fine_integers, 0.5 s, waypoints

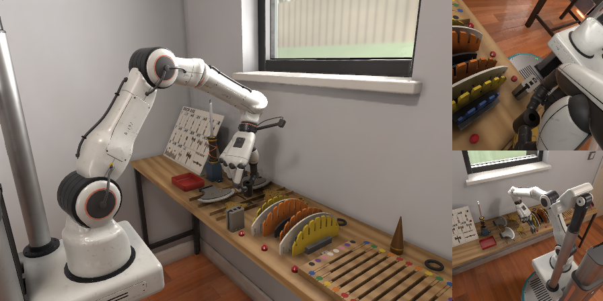R 570 60 98, 15 3 -99, -91 -38 -15, 15, tips 24 41 154, 25 90 157, 9 64 89, -15 61 80, -31 59 73. Base. Camera -50 -785 555, 51 81 -29, 84 -55 -4
57032,6022,9793,-25179,16814,-1618,1500,2403,4082,15433,2468,8999,15659,934,6426,8891,-1459,6061,7982,-3121,5945,7254,0,0,0

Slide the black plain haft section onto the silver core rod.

60256,10827,14600,-27913,8596,-1789,41,2539,4800,15198,2583,8302,15404,936,6436,8893,-1409,6019,8021,-3003,5875,7312,-11,1,3
